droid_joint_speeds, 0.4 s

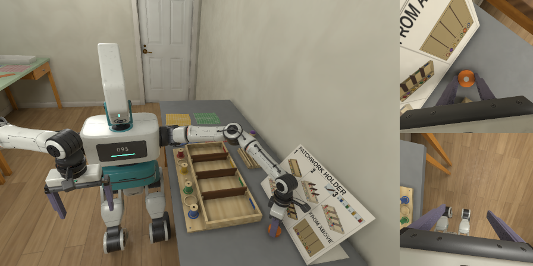R joints 134 22 -105 84 -50 98 -121, 430 -95 225, 0 0 -100, 0 -100 0, 128. L joints -57 125 31 53 121 -74 25, 514 604 10, 8 7 -99, 64 -77 0, 49. Torso joints 216. Base. Camera 916 102 803, -81 26 -53, 26 96 7

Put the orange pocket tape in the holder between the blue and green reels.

[0.00, 0.00, 0.00, 0.00, 0.00, 0.00, 0.00, 0.00, 0.13, 0.04, 0.01, -0.07, -0.01, -0.17, -0.03, 0.67, 0.000, 0.000, 0.000, 0.000]
